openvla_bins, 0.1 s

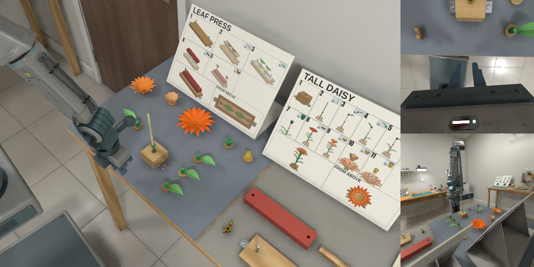R -235 101 1092, 7 55 83, 80 47 -37, 21. Camera 1793, 0 -63 -78

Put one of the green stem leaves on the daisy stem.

131 129 129 133 140 134 48
